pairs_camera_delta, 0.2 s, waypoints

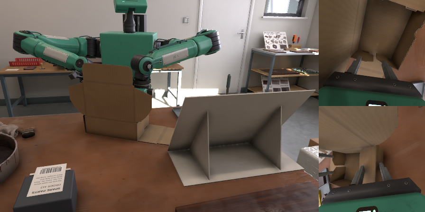R -279 16 996, 28 94 -18, -94 31 17, 45. L -74 38 942, -4 94 33, 17 -32 93, 63. Base. Camera 1246, 2 -93 -37

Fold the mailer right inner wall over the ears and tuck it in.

R: position x=+4 y=+1 z=-2 rotation rx=+0.0 ry=+0.4 rz=-0.9 grip=-1 | L: position x=+1 y=+10 z=+6 rotation rx=+0.5 ry=+0.2 rz=+0.0 grip=+1
